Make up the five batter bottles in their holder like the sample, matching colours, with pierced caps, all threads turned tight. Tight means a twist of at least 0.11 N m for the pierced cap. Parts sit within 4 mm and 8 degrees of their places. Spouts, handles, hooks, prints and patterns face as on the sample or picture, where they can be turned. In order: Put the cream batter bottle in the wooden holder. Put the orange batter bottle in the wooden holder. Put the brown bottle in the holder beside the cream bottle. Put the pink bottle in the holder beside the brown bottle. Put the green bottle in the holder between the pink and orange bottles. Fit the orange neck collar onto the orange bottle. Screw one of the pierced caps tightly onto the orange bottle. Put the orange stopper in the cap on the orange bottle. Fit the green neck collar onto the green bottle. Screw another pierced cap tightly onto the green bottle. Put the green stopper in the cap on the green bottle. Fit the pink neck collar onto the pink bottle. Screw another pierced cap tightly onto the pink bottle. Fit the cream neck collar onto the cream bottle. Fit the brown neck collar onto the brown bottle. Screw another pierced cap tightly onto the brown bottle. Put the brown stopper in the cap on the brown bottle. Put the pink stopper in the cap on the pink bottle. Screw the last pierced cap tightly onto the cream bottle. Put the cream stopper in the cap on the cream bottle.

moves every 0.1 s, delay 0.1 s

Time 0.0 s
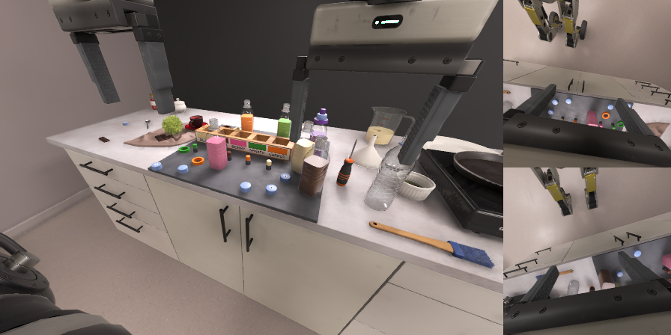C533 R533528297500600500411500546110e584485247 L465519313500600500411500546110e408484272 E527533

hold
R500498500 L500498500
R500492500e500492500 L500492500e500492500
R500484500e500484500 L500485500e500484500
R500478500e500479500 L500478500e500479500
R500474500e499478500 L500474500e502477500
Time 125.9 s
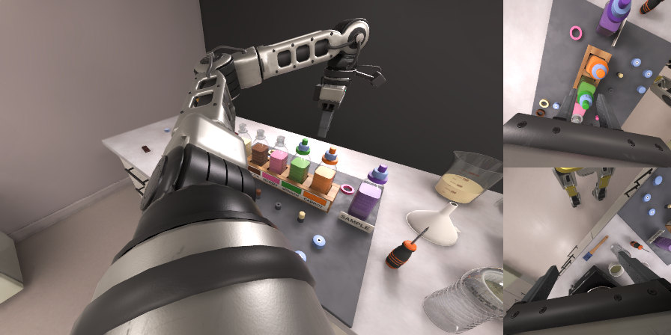C536 R582527231500600500472500596110e575487158 L557559364500600500451500413036e491522354 E574537

L500500500500501500500 B500500445
B500500457
R499500501 B500500475
L499500501
R499500502 L498500501
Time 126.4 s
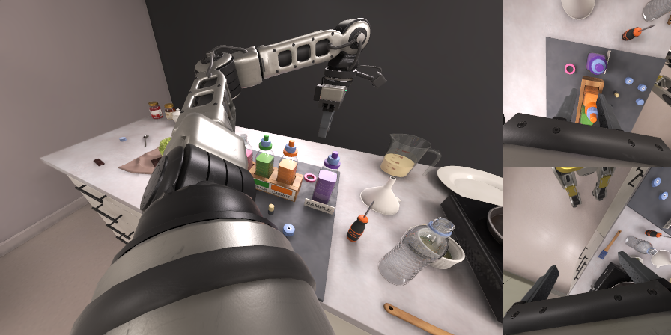C536 R582527231500600500472500596110e576487161 L557559364500600500450500413036e487522354 E574537

hold
L500500500500499500500
hold
hold
hold
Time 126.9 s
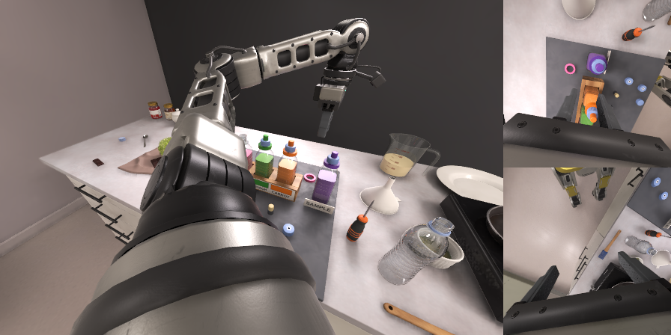C536 R582527231500600500472500596110e576487161 L556559364500600500451500413036e487522354 E574537

L501501504500497500524
L503504508500494500500
L506518514500489500500
L508534519500485500500
L508544521500482500500
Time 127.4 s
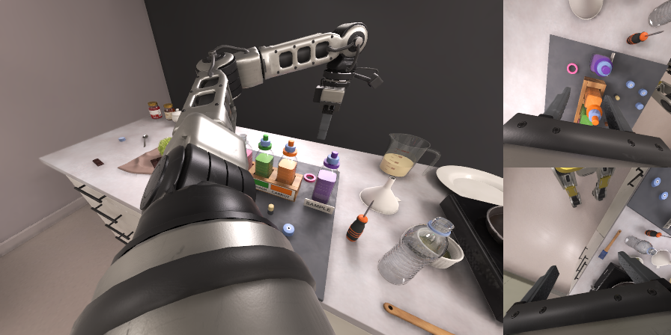C536 R582527231500600500472500596110e576487161 L558564369500600500462500407060e489522355 E574537

L507547520500481500500
L506548518500481500500
L506549515501481500500e513501500
L505550513501481499500e516496499
L504548510500482499500e520495498
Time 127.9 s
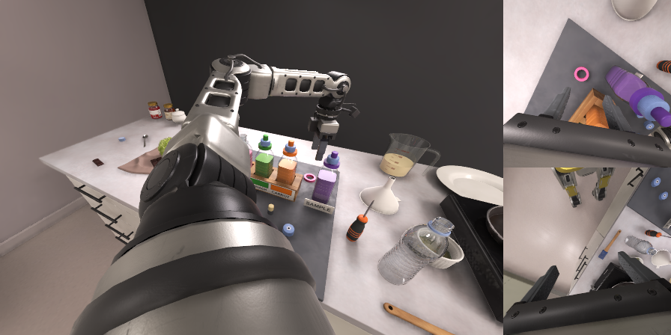C536 R582527231500600500472500596110e576487161 L562590378499600500496500400060e496523355 E574537

L503544507500484499500e521496497
L502537504501486500500e520498497
L501524502501491500500e513500498
L500513501500495499500e506500499
L500506500e502501500
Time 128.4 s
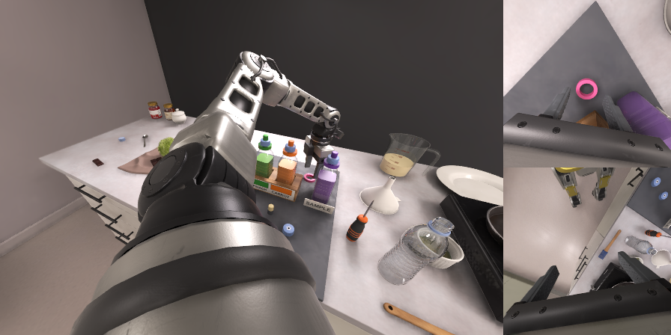C536 R582527231500600500472500596110e576487161 L563609381499600500521500402060e505522353 E574537

Le500500500
hold
hold
hold
L500506500
L500511500
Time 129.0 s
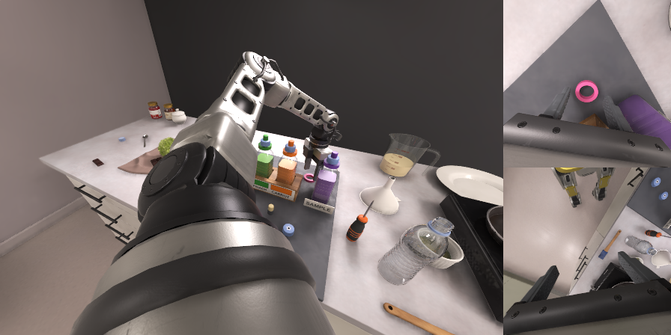C536 R582527231500600500472500596110e576487161 L563610381500600500522500402060e505522353 E574537

L500514500
L500512500e509502499
L500507500e507500499
L500502501e504498499
Le502499500
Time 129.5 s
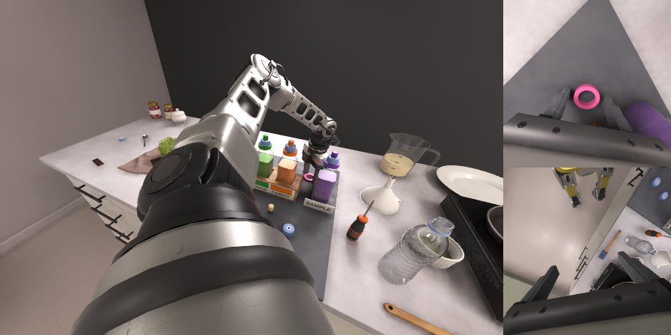C536 R582527231500600500472500596110e576487161 L563616381500600500522500402060e508523353 E574537

hold
L500500500500500500460
L500500500500500500460
L500500500500500500460
L499500500500500501490
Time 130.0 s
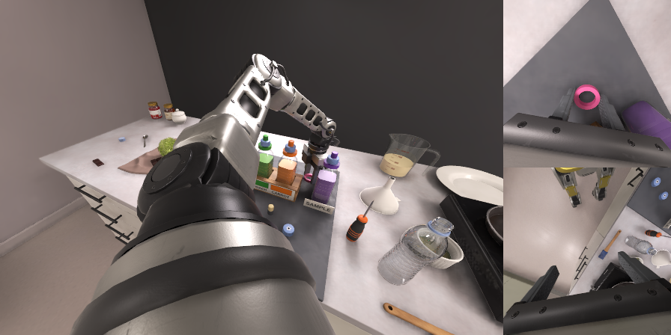C536 R582527231500600500472500596110e576487161 L563616381500600500522500402044e508523353 E574537

L500498500500499501490
L500492500500498500490
L500482500500497499500
L500468499500492500500
L500456499500488500500
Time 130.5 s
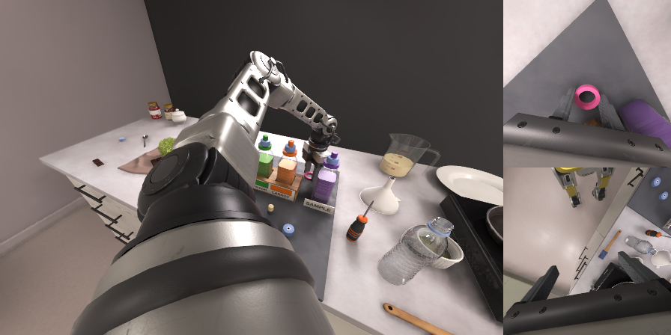C536 R582527231500600500472500596110e576487161 L563611381500600500526500403043e506519353 E574537

L498449500500486501500e483482497
L494448500500485501500
L487449501500484500500
L480450501500485500500
L471455501499485501500
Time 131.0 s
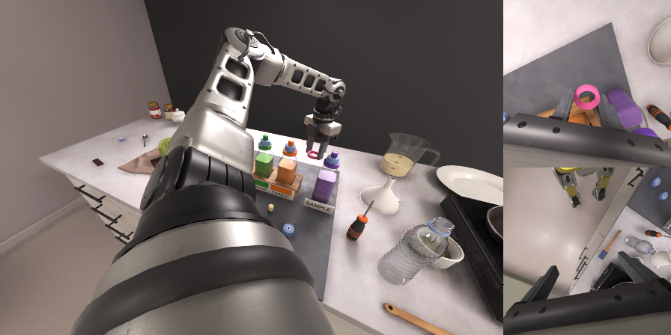C536 R582527231500600500472500596110e576487161 L559583381500600500551500414043e493510351 E574537

L465461501499485501500
L461470502500486501500e460511500
L461477502500487501500e463508497
L459482502500487501500e467492489
L455483502500486501500e466482483
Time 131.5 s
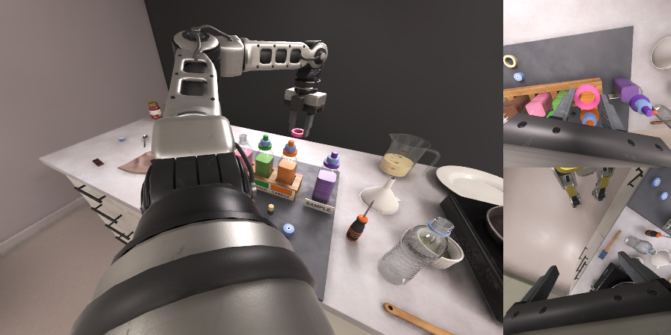C536 R582527231500600500472500596110e577487160 L540566382500600500572500430043e474511349 E574537

L450484502500486500500e465481479
L448485503500485500500
L446488503499485501500
L446492503499485501500e468492477
L451501502500486500500e472497480
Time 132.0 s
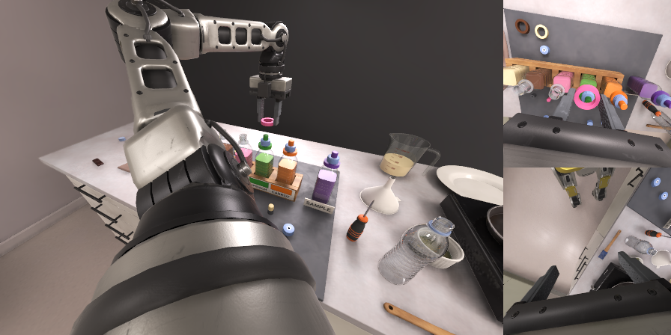C536 R582527231500600500472500596110e576487161 L513558384500600500588500453043e455503337 E574537

L462514502500487500500e479500484
L476519501500490501500
L489515501500494501500
L497509501500497501500
hold
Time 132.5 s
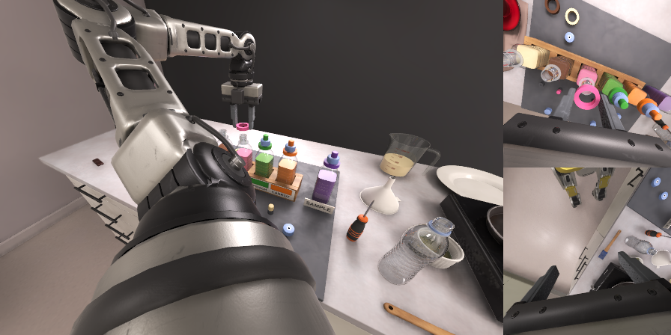C536 R582527231500600500472500596110e576487161 L498564384500600499595500470043e449503332 E574537

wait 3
L500500500
hold
hold
L500505500
L501510499
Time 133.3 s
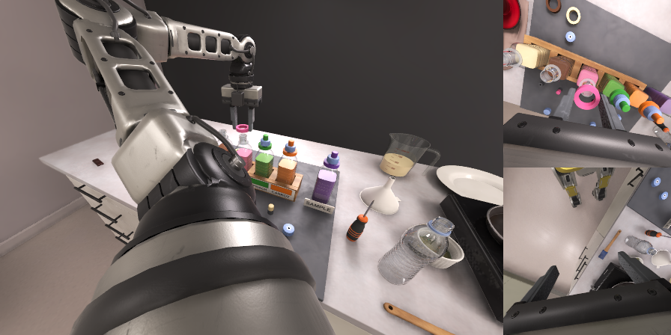C536 R582527231500600500472500596110e576487161 L498566384500600499595500470043e449503332 E574537

L501513499
L500515500
L500516500
L500515500
L500513500
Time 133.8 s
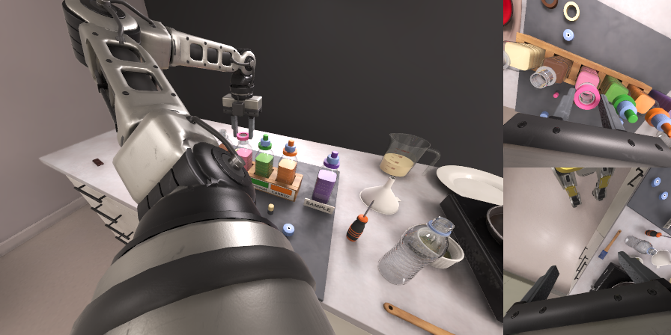C536 R582527231500600500472500596110e576487161 L498573384499600499595500470043e449505334 E574537

L500510500
L500505500
hold
hold
L500501500500500500515
hold
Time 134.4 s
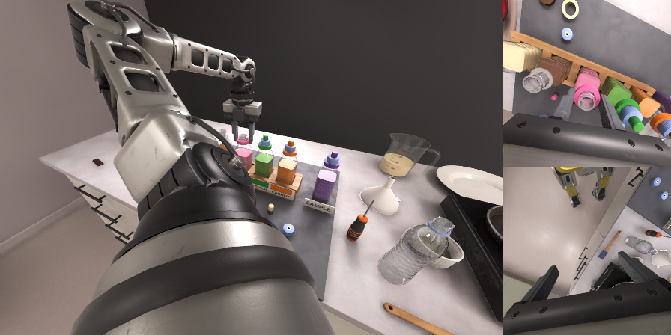C536 R582527231500600500472500596110e576487161 L498576384500600499595500470043e449505334 E574537

hold
hold
L500495501500499500500
L499487502500498500500
L496481510500495500500
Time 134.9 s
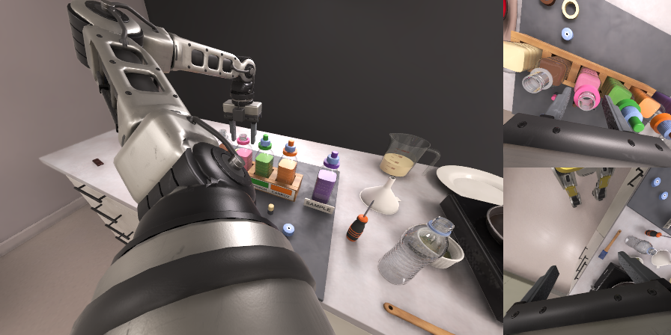C536 R582527231500600500472500596110e576487161 L498575384500600499596500471058e450505334 E574537

L490477524500491500500
L485483538500488500500
L482494547500487500500
L482509547500486500500
L483525542501486500500
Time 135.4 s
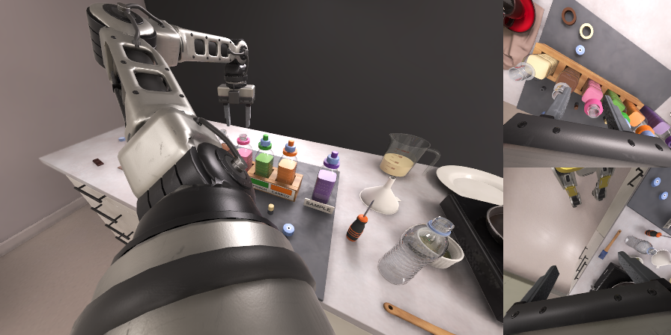C536 R582527231500600500472500596110e576487161 L491567402500600499599500490058e457509341 E574537

L487538533501486501500
L491548523501486501500
L495553514501486500500
L498555507501486500500
L499552503500487500500
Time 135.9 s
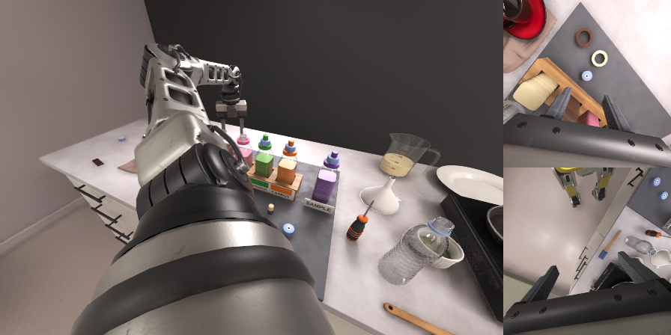C536 R582527231500600500472500596110e576487161 L486590415500600500599500517058e464522349 E574537

L499546500500489501500
L500534500501492501500
L500520500501495500500
L500509500
L500503500500499500500
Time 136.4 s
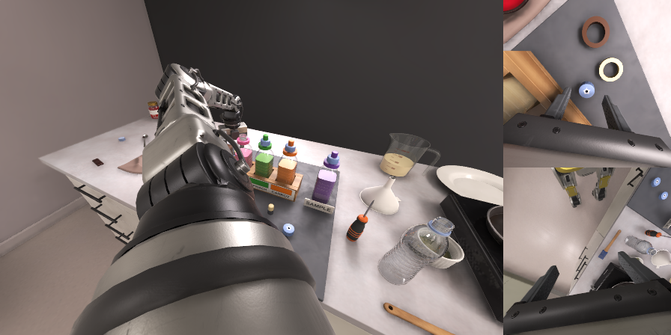C536 R582527231500600500472500596110e576487161 L486609415500600500595500532058e467527351 E574537

hold
L500500500
hold
hold
L499506500
L498512500
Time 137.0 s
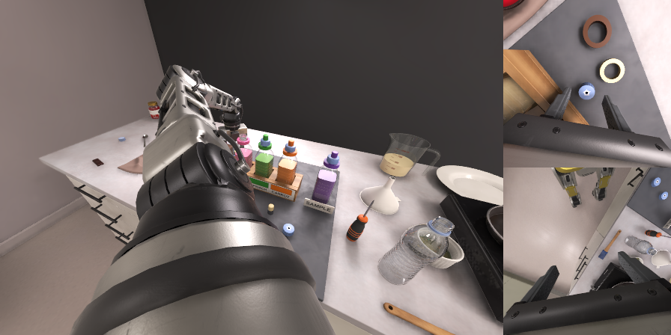C536 R582527231500600500472500596110e576487161 L486610416500600500595500532058e467528351 E574537

L499514500
L500512500
L500507500
L500503500
hold
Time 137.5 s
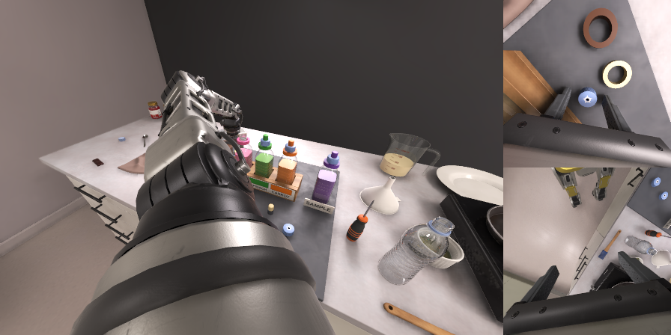C536 R582527231500600500472500596110e576487161 L486615415500600500595500532058e469530352 E574537

hold
L500500500500500500460
L500500500500500500460
L500500500500500500460
L500500500500500500469
L500498500
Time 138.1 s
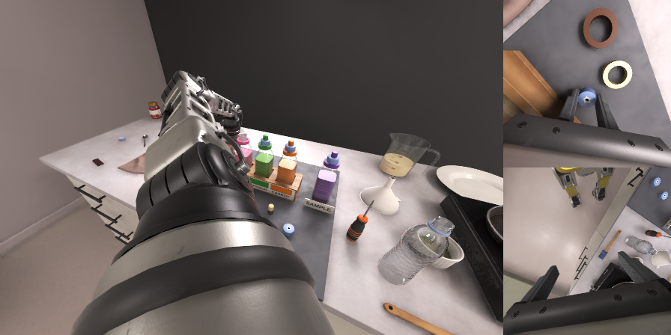C536 R582527231500600500472500596110e576487161 L486615415500600500595500532031e469531352 E574537

L500491500500498500500
L500482500500495500500
L500468500500490500500
L501456499500485500500e488483493
L502449496500482500500
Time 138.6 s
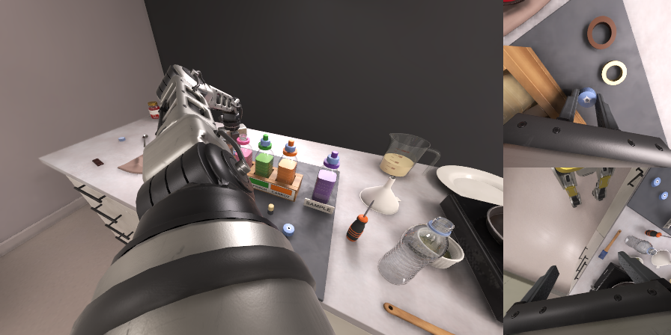C536 R582527231500600500472500596110e576487161 L486605415500600500591500542031e465524350 E574537

L503447492500481500500
L505448486499481500500
L508451481499481500500
L511455474500481500500
L513460468500481499500
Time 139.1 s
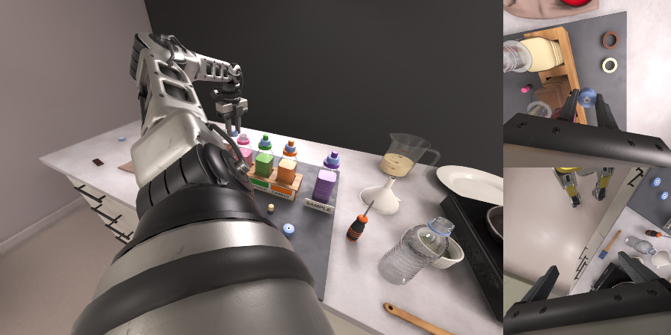C536 R582527231500600500472500596110e576487161 L489577408500600500570500571031e459509342 E574537

L515466462499481499500
L516472459499482500500
L516481460499483500500
L515490465499485499500e493484482
L510499478499490499500e495493490
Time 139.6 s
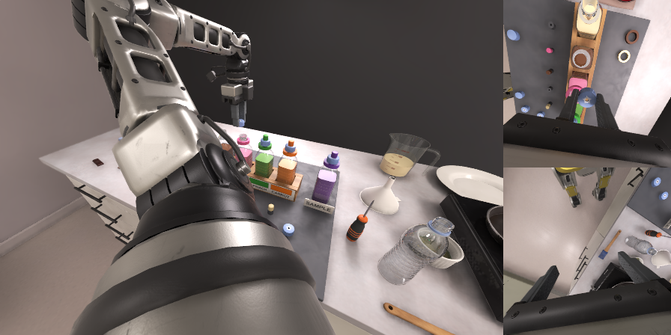C536 R582527231500600500472500596110e576487161 L496562388500600500543500590031e454495330 E574537

L504504491499495500500
L501505498
hold
hold
hold
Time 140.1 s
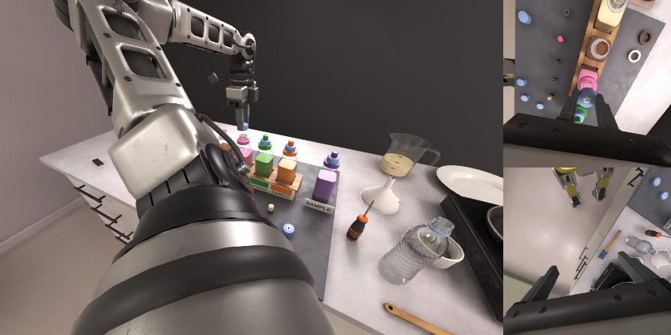C536 R582527231500600500472500596110e576487161 L498563384500600499537501593031e454494329 E574537

hold
L500506501
L499511501
L499514500
L500515500
L500514500
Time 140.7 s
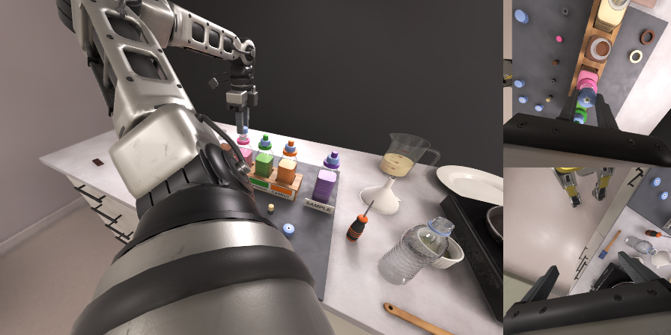C536 R582527231500600500472500596110e576487161 L498568384500600499537501593031e454495330 E574537

L500512500
L500507500
hold
hold
hold
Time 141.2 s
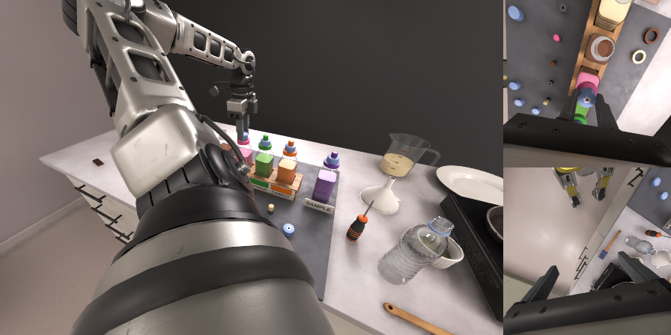C536 R582527231500600500472500596110e576487161 L498572384500600500537500593031e454496331 E574537

L500502500500523500500
L500502500500546500500
L500502500500555500500
L500502500500556500500e490517505
L500502500500557500500
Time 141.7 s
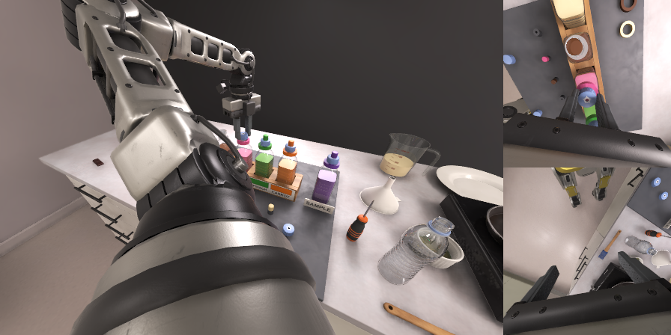C536 R582527231500600500472500596110e576487161 L498572384500600500590500545031e450502332 E574537

L500502500500557500500
L500502500500557500500
L500502500500557500500
L500502500500556500500
L500502500500556500500e495514503
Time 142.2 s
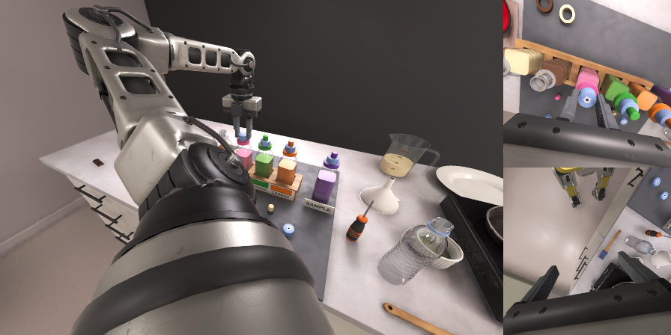C536 R582527231500600500472500596110e576487161 L498572384500600500584500445031e447508334 E574537

L499502500500557500500
L499502500500557500500
L500502500500557501500
L500502500500557501500
L499502500500557500500e497511502
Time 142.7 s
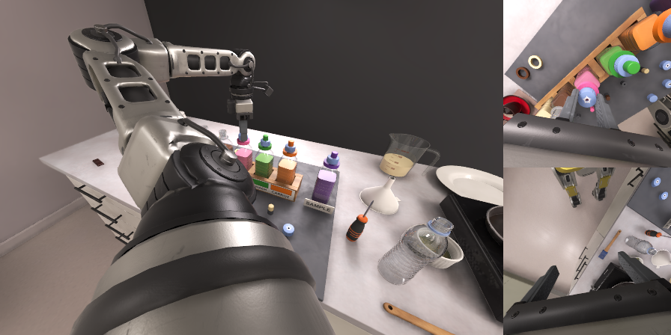C536 R582527231500600500472500596110e576487161 L498572384500600500495500400031e446513335 E574537

L499502500500557500500
L499502500500557501500
L500502501500556501500
L499502501500556500500
L499502501500557500500e498510502
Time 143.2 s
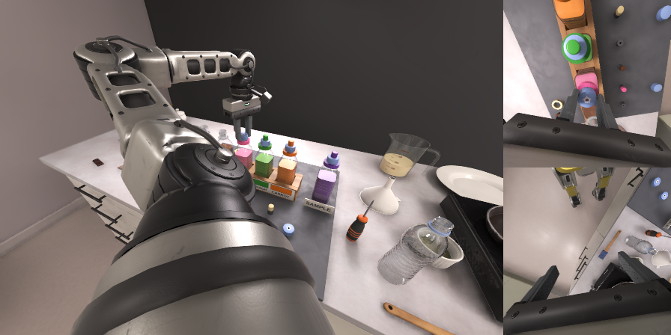C536 R582527231500600500472500596110e576487161 L498572384500600500411500453031e445517336 E574537

L500502501500557500500
L500502500500556500500
L500502500500554500500
L500502501500548500500
L500502501500530500500
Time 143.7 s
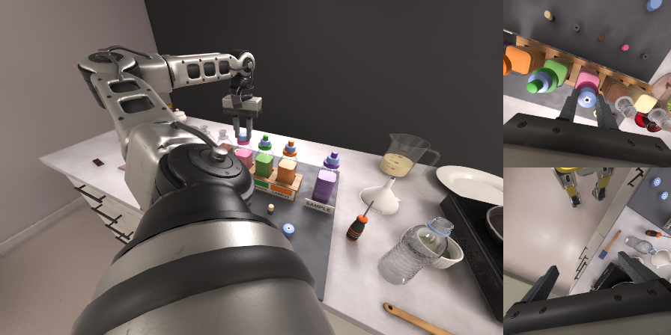C536 R582527231500600500472500596110e576487161 L498572384500600500412500548031e444520336 E574537

hold
hold
hold
L500502500500500500512
hold
hold
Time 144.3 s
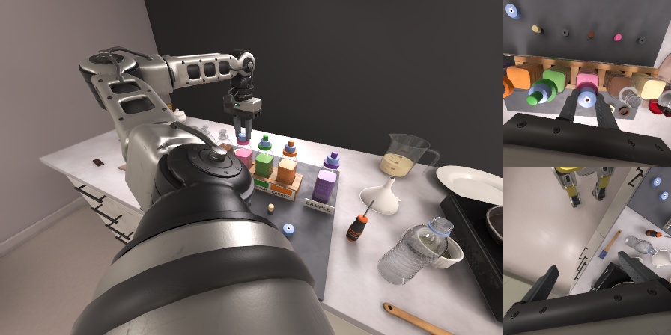C536 R582527231500600500472500596110e576487161 L498573384500600500417500556043e444521336 E574537

hold
L499499500500488500500
L500499500500466500500e500500500
L500500501500450500500
L500500500500445500500
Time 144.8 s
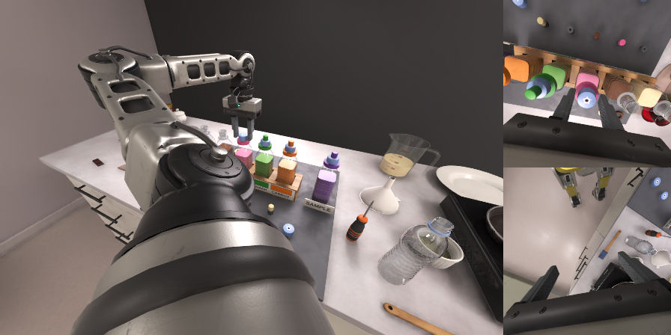C536 R582527231500600500472500596110e576487161 L498573384500600500404500526043e444520336 E574537

L500500500500444500500
L500500500500444500500
L500500500500444500500e501496499
L500499500500444500500
L500500500500444500500
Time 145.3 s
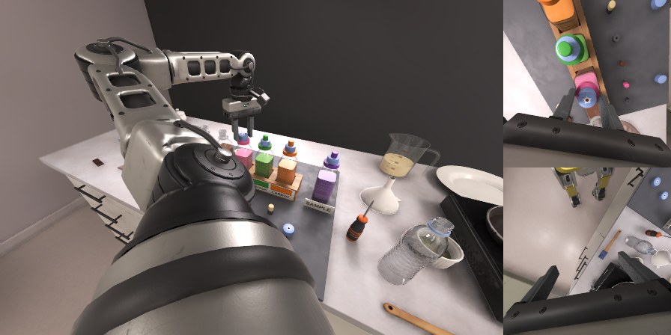C536 R582527231500600500472500596110e576487161 L498573384500600500428500430043e445516336 E574537

L500500500500444500500
L500500500500444500500e501494499
L499500500500444500500
L500500500500444500500
L500500500500444500500
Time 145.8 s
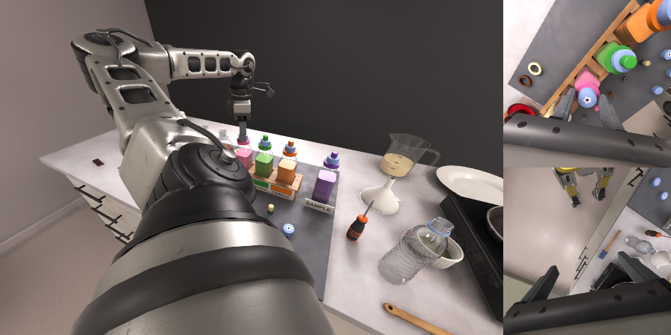C536 R582527231500600500472500596110e576487161 L498573384500600500524500403043e446512335 E574537

L500499500500444500500
L500500500500444500500e503492498
L500500500500444501500
L500500500500444500500
L500500500500444500500
